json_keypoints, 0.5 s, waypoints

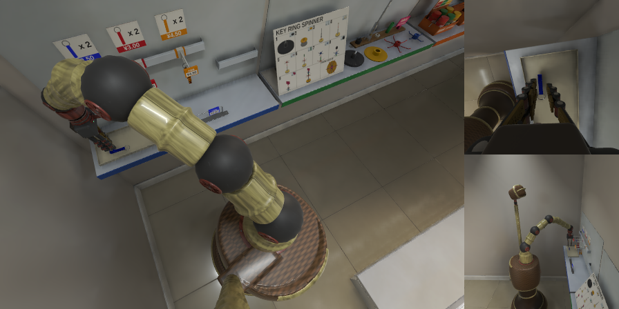R 684 303 68, 1 0 -100, 96 -30 0, 22. Base. Camera 29 157 826, 35 -28 -89, -61 -79 1
{"arm": {"points": [683.5, 302.7, 188.0, 663.9, 309.2, 67.9, 704.4, 296.7, 68.1]}, "base": [0.0, 0.0, 0.000]}

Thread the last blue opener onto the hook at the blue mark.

{"arm": {"points": [681.1, 303.9, 147.3, 661.1, 309.9, 27.2, 701.7, 297.9, 27.4]}}
